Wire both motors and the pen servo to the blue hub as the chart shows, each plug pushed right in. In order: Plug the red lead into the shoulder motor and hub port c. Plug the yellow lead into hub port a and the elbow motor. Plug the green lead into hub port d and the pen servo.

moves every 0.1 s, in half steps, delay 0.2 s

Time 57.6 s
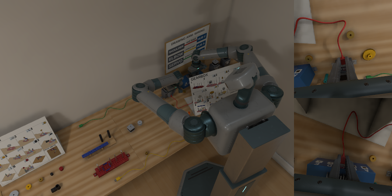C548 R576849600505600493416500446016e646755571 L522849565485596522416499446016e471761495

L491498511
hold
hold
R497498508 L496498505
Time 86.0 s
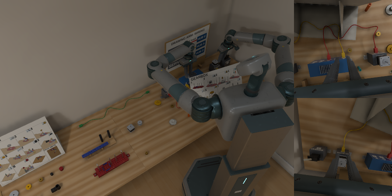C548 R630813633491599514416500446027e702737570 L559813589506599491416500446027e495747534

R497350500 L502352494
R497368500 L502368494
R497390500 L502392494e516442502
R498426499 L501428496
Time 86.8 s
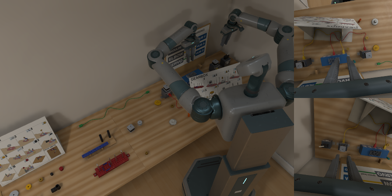C548 R629781634491599514416500446027e699721568 L559781588506599491415500447027e497730534

hold
hold
B499505502
B497512505
B495522509
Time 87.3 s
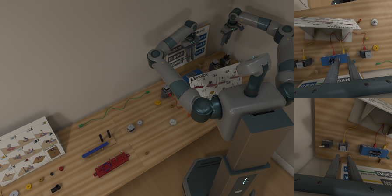C548 R629781634491599514416500446027e698720568 L559781588506599491415500447027e497729533

B493531513
B491540516
B490547519
B488553522
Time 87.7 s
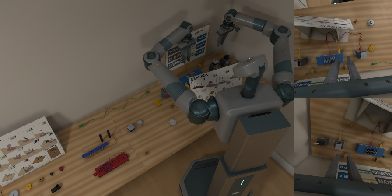C548 R614781630491599513417500444027e682720566 L545781582505599491417499444027e482729524

B486558525
B485563527
B484567528
B483570529
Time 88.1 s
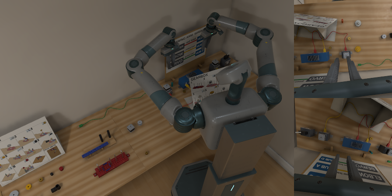C548 R580781620490599513421500438027e651720560 L515781568506599491421500439027e454729504

B483571530
B483571531
B483570530
B484567528
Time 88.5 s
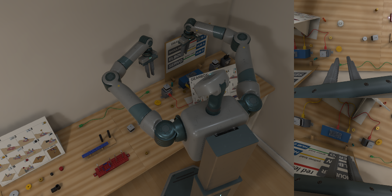C548 R532781601489599512428500431027e613720549 L472781543507599492427500431027e422729478

B485563527
B486559525
B488554522
B490547519
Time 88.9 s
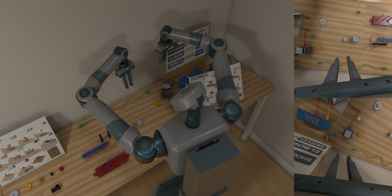C548 R498781585489599511433501426027e580720537 L443781522508599493432500426027e395729450

B491539517
B493530513
B495521509
B497513506
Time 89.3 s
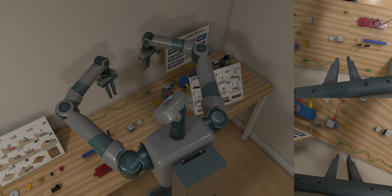C548 R473781570488599511437501423027e559721528 L420781504509599493436500423027e378730433

hold
hold
hold
hold
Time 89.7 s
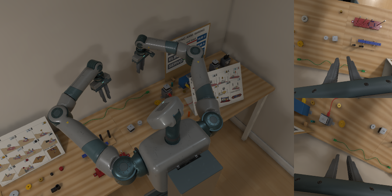C548 R467781566488599510438500422027e555721526 L416781500508599493437500422027e375729429

hold
hold
hold
hold
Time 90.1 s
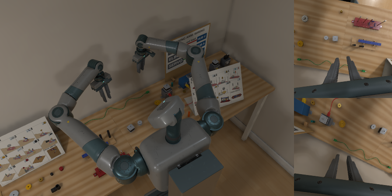C548 R468781567488599510438500422027e555720526 L416781500508599493437500422027e375729429

hold
R501502498500504500506 L497502498500498500506
R500504500502510501500 L491504498500494500500
R499512502504520501500 L480512500502486501500
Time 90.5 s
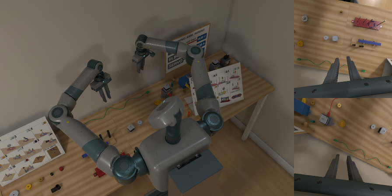C548 R468781567488599510438500422029e555721526 L416781500508599493437500422032e375730429

R499518504506530502500 L470518502502480501500
R499524507507540501500 L461526505502474501500
R500528510509548502500 L454530507504470501500
R499532512509552502500 L449532506504466501500
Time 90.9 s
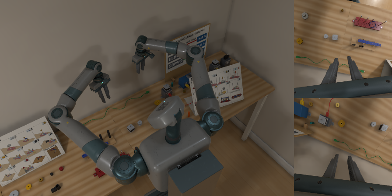C548 R467784568489598514427502431033e555721526 L412784501508599494445500417033e374731427

R499532512510552503500 L447534507503466502500
R500532510510552503500 L449534506503466502500
R501532511510552503500 L448534508503466502500
R501532511509554505500 L448532508503466502500
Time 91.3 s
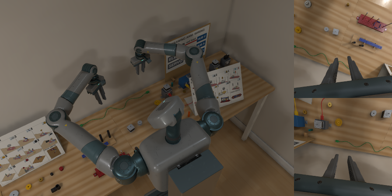C548 R467789570493597522411504454033e553722527 L404789502508600497461501408033e371734424

R503532510508554503500 L448532508504466501500
R500532510510554503500 L448534508504466501500
R501532508509552502500 L447534507503464502500
R503534510510552503500 L447534507503464502500
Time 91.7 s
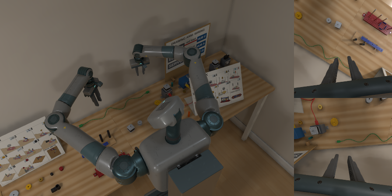C548 R467794572498596528402504482033e550723527 L396795504508600500478502402033e369737422

R503534510510552503500 L447532507503466502500e493514489
R503532510510552503500 L449534506503466502500
R503532510509552502500 L448534508503466502500
R501532508509554502500 L448534508503466502500
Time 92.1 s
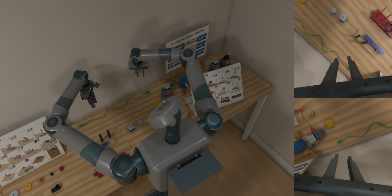C548 R467799573505595532400503507033e545725526 L388800505507600503495503400033e367740419

R502534507509554502500 L448532508504466501500
R502532507510554503500 L448532508504466501500
R502532507510552503500 L448532508503466502500
R504532508510552503500 L448534508503466502500
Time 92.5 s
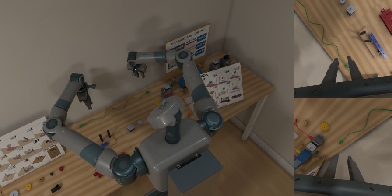C548 R467805575513593533406501535033e538729525 L380805507505600505513505401033e366742418

R504532508510552503500 L449532506503466502500
R502532507510552503500 L448534508503466502500
R504534505510552503500 L448534505503466502500
R505540506509550502500 L449540504503466502500
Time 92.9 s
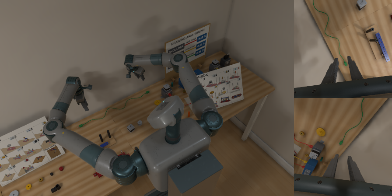C548 R467810576522592533420497560033e531733524 L372811508503600508531506405033e366745417

R508548509509546502500 L450546502503470502500
R514566508506538502500 L453564499503476502500e504532505
R519584512506528502500 L459584494502482501500e504542501
R525600514 L464600487e504552501
